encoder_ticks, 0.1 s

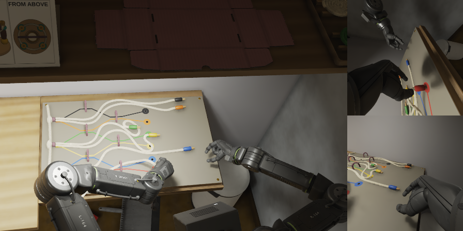R joints 75 81 -91 123 59 -31 75, 485 -240 53, 8 56 -82, 99 -13 0, 13, tips 13 22 105, 13 58 105, 5 36 62, -8 34 55, -18 33 50. L joints 106 22 -120 126 22 -52 53, 464 -41 68, 61 8 -79, -25 96 -10, 13, tips 13 -21 105, 13 -57 105, 5 -37 62, -8 -34 55, -18 -33 50. Torso joints 689. Base. Camera -135 275 1385, 50 -27 -82, -28 -95 14
2904,2969,1011,3446,2721,1691,2905,13,13,22,105,13,58,105,5,36,62,-8,34,55,-18,33,50,3251,2299,683,3478,2301,1458,2650,13,13,-21,105,13,-57,105,5,-37,62,-8,-34,55,-18,-33,50,689,0,0,2048

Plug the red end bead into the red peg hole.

2905,2969,1011,3446,2722,1690,2904,13,13,22,105,13,57,105,5,37,62,-8,34,55,-18,34,49,3278,2277,715,3446,2449,1450,2689,12,13,-21,105,13,-57,105,5,-36,62,-8,-34,55,-17,-33,50,689,0,0,2048
